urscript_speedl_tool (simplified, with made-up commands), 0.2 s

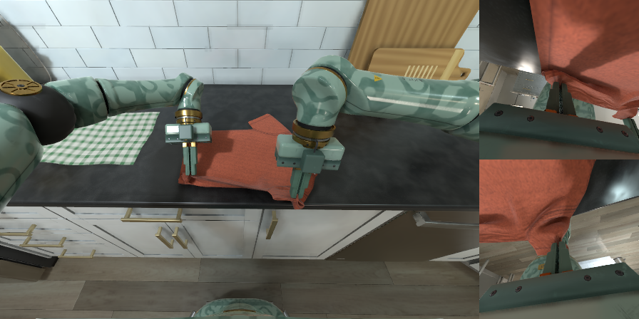R 123 342 198, -4 94 -33, 100 1 -7, 3. L -127 383 283, 4 64 -77, 100 0 6, 3. Base. Head 0 50. Camera 590, 0 77 64, 100 0 0

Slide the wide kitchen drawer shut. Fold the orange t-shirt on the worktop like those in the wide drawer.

right: speedl(in_tool([0.048, 0.000, -0.018, -0.09, -0.16, -0.10]), a=5)
right: rq_move(255)
left: speedl(in_tool([0.000, 0.000, 0.000, 0.00, 0.00, 0.00]), a=5)
left: rq_move(254)
set_base([0.000, 0.000, 0.00])
set_head([0.00, 0.00])
